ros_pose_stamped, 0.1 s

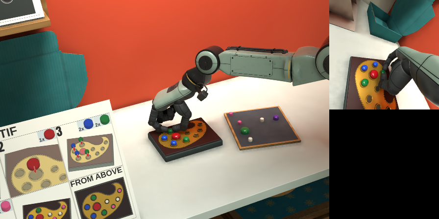R 475 625 26, 1 1 -100, 35 94 1, 3, tips 22 39 129, 27 68 130, 8 54 75, -13 52 67. Camera -843 790 899, 85 -10 -51, -16 -99 -7
pose: {position: {x: 0.4752, y: 0.6247, z: 0.0256}, orientation: {x: 0.176, y: 0.984, z: 0.005, w: 0.003}}
gripper: {position: 0.0031}
thumb: {thumb_x: 0.0220, thumb_y: 0.0391, thumb_z: 0.1288}
index: {index_x: 0.0271, index_y: 0.0681, index_z: 0.1305}
middle: {middle_x: 0.0083, middle_y: 0.0544, middle_z: 0.0754}
ring: {ring_x: -0.0134, ring_y: 0.0518, ring_z: 0.0674}

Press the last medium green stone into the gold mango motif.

pose: {position: {x: 0.4733, y: 0.6248, z: 0.0289}, orientation: {x: 0.175, y: 0.984, z: 0.002, w: 0.002}}
gripper: {position: 0.0000}
thumb: {thumb_x: 0.0231, thumb_y: 0.0511, thumb_z: 0.1237}
index: {index_x: 0.0262, index_y: 0.0583, index_z: 0.1255}
middle: {middle_x: 0.0083, middle_y: 0.0544, middle_z: 0.0753}
ring: {ring_x: -0.0134, ring_y: 0.0516, ring_z: 0.0679}
